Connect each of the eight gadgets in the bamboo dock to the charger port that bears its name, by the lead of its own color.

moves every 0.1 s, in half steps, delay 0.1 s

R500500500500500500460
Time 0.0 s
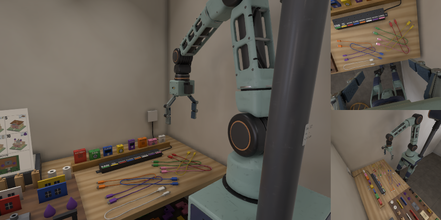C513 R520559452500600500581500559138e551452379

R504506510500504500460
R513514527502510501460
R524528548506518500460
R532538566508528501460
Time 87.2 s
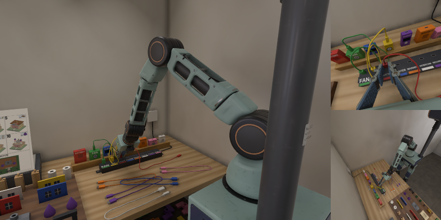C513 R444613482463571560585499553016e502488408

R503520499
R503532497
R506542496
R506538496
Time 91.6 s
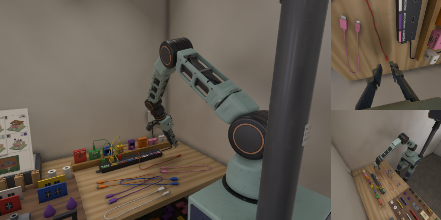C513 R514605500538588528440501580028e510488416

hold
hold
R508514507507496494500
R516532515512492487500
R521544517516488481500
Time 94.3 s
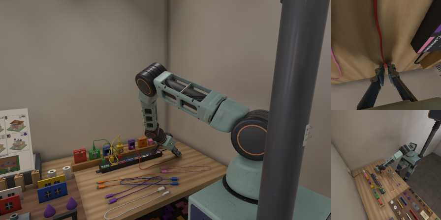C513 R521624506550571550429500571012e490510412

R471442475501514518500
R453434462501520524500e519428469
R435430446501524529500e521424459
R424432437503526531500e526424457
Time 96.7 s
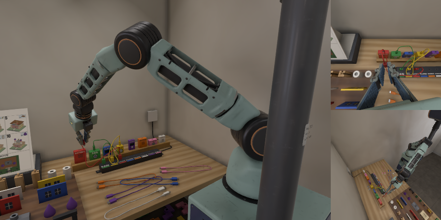C513 R404583460470579553574484566012e485487368

R446538575504522532500
R466540553504514521500
R485532533504508512500
R495524517
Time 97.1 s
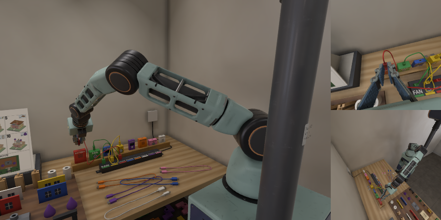C513 R393591474463571560585499553012e476505376

R501514509
R501508503500500500500
hold
hold
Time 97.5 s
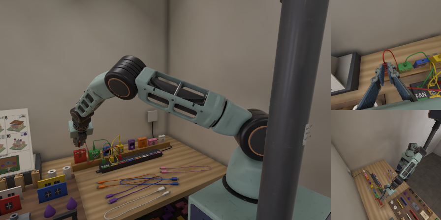C513 R393593475463571560585499553012e475507376

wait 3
R502508501
R502514501
R500518500
R500514500
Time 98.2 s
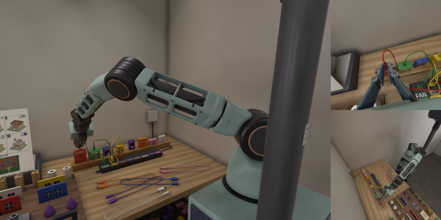C513 R394595475463571560585499553012e475507376

R500516500
R501522498
R503532497
R505536498
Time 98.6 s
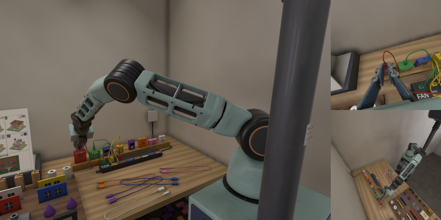C513 R393598475462569561585499553012e474510376

R506532496
hold
hold
R500516500
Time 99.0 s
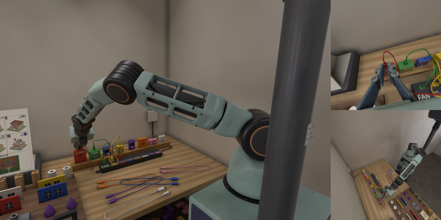C513 R393598475461568562585499553012e474510375

R499502502493502495516
R497500501
hold
R500498500500500500500
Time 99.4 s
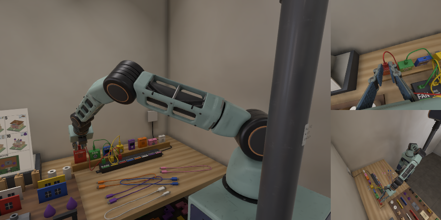C513 R393598475463571560585499553028e474510377

hold
hold
R509486488
R519468473499498497500
R537450461496492490500
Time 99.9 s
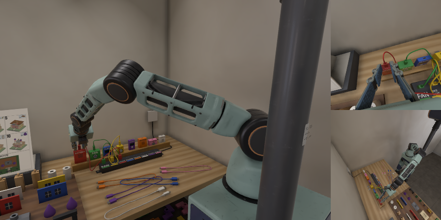C513 R394596474463571560585499553028e476505374

R556444456488486480500
R583452460483482472500
R606462467479478466500
R619474472478474463500
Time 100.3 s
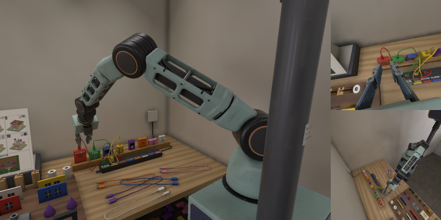C513 R405586466467579552579493560028e484490375

R626482477476472462500
R627494480476474462500e556456531
R628500482477474461500
R628508482477474461500
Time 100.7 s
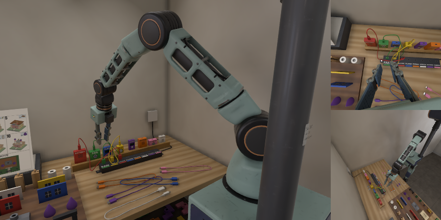C513 R435582460484594531560484578028e501474383

R627514484477474461500
R627522484477474461500
R627524484477474461500
R625530483477474461500
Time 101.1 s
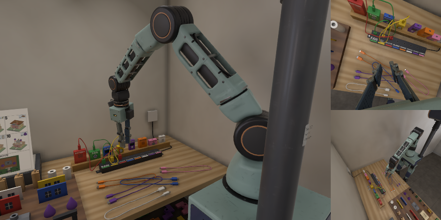C513 R458585456503599517542484589028e506471387

R623538483477474461500
R620546481477474461500
R614552483478474463500
R590552486482478469500
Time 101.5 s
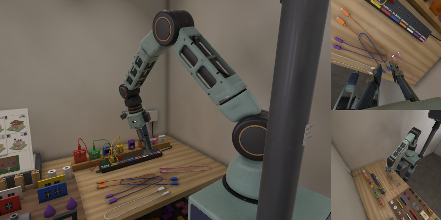C513 R488594452532595502517492598028e506475394

R564548491486484475500
R536538495491490484500
R520528497495494491500
R509516499
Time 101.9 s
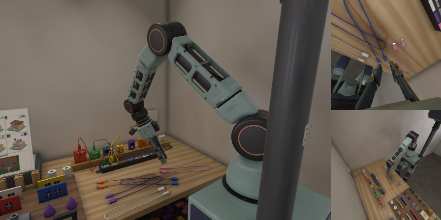C513 R500602450546589498506499600028e502480397

R503508499
hold
hold
hold
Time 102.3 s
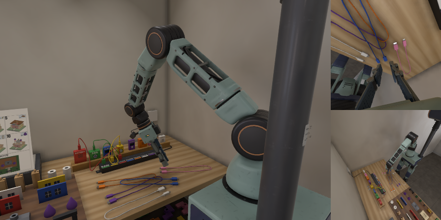C513 R501605450547588498504500600028e501481398

R509514499500498489500
R519530497499496480500
R523544496500494474500e449556499
R524550494500494472500
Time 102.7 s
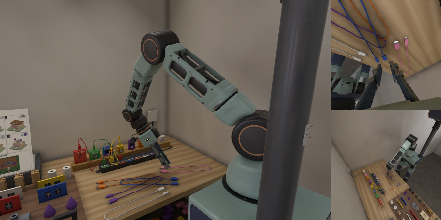C513 R504610449557582498502500600028e494488398

R519550495500494472500
R514546497501496477500
R512542498501498486500
R509538499500498494500
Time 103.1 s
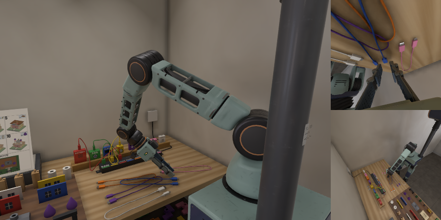C513 R508620448570571501499500600028e485503399

R504526500
R502516501
R502508501
hold
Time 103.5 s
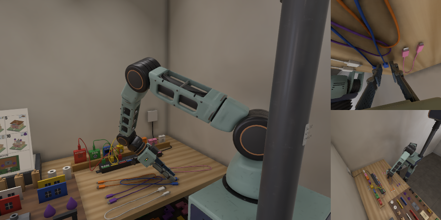C513 R508624448571570501499500600028e484505399

R502504501500500500490
R500504500500500500490
R500504500500500500490
R501504498499500502491
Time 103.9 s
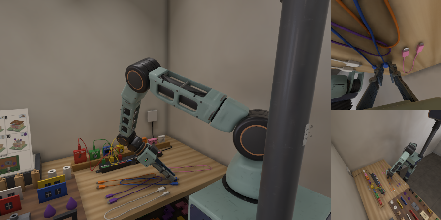C513 R508624449571570501499500600018e484506400

R501504498499500502491
R501504498500500500492
R501504498500500500492
R501504498499500502492
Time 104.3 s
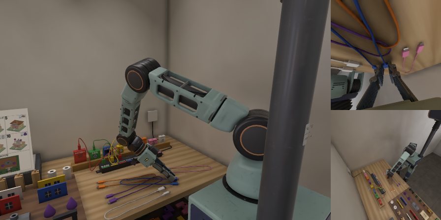C513 R508624448571570501499500600016e484506400

hold
hold
R494486504504502506500
R486466509507506514500
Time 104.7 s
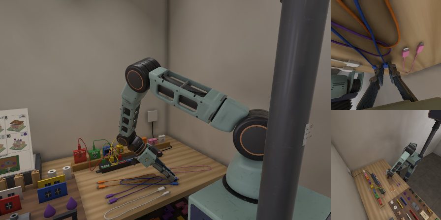C513 R508624448571571501499500600016e484506400

R469444518512514524500
R453434526517520533500
R433432538522524541500
R422436544526526547500
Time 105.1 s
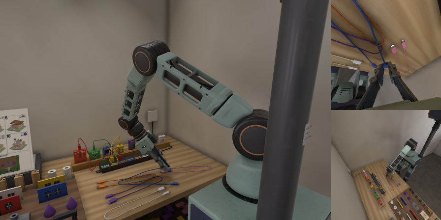C513 R500612453555583503511490599016e491493398

R419444547527528550500
R416452548529528552500
R415462550529528552500
R415468552529528552500e527470485
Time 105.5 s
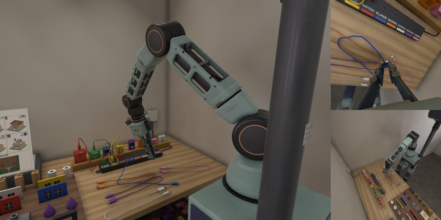C513 R482600463523596513537479590016e501479395

R419474556527528552500e520478488
R422480559527528552500e516486498
R426492561529526551500e512494509
R430504562529526551500
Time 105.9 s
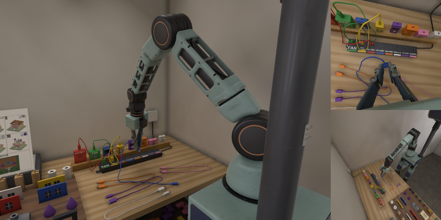C513 R463595477487593535566482573016e506474394

R435524565529528552500
R448544561527526550500
R470556538523522539500
R490556509517514528500
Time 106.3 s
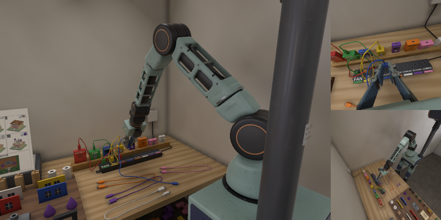C513 R452603490467576556583495556016e506481405

R501544492509508516500
R506528490
R504514491
R502506494
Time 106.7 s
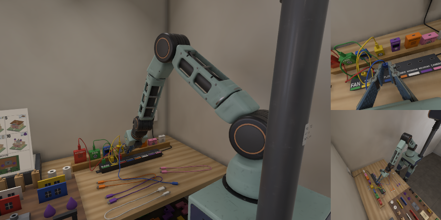C513 R453609488463571560585499553016e507485409

hold
hold
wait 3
R500508500
R502516501
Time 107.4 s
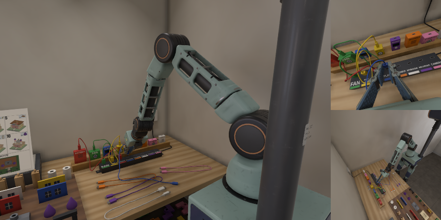C513 R453610488463571560585499553016e507485410

R502518501
R501516498
R499518497
R501522498
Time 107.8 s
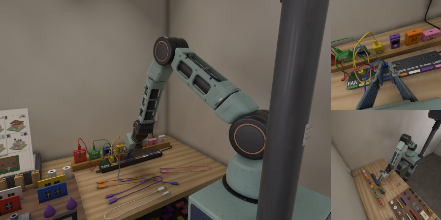C513 R453613488463571560585499553016e506487411

R503530497
R504538495
R504534495
hold
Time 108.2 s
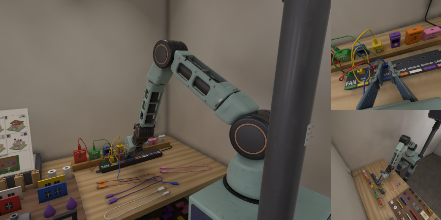C513 R453615488462568562585499553016e505489413

R505530493
hold
R504528495
R501514498
R499498502
R499496502
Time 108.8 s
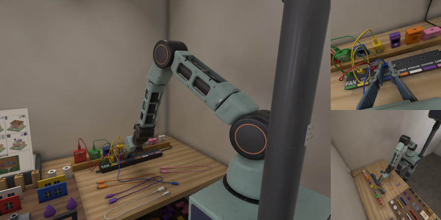C513 R453615488463570561585499553016e505489412

hold
R500496500502500501500
hold
hold
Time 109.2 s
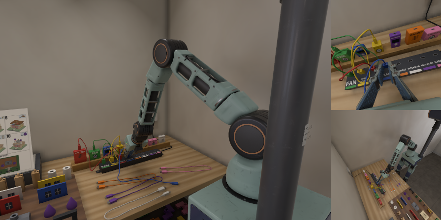C513 R453615488463571560585499553016e505489412

R500498500
R500500500500500500512
hold
hold
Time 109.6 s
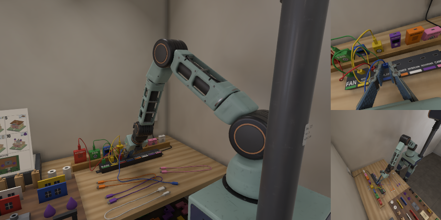C513 R452615488463571560585499553023e505489412

hold
R500502500
hold
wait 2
R507488488
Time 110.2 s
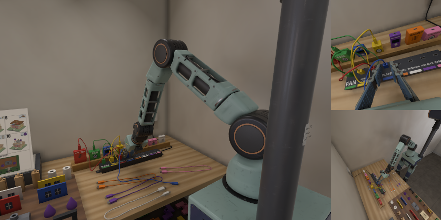C513 R453615488463571560585499553028e505489412

R517472474499498497500
R526454461492492488500
R534442453484484476500
R545440447477478465500
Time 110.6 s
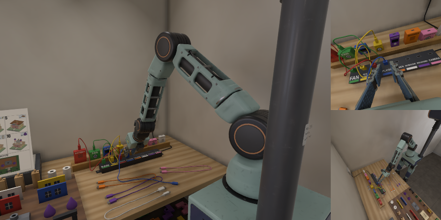C513 R457608482465575556582496557028e510478405

R556446441471474458500
R566454438468470455500
R572462438467470452500
R574472439467470452500
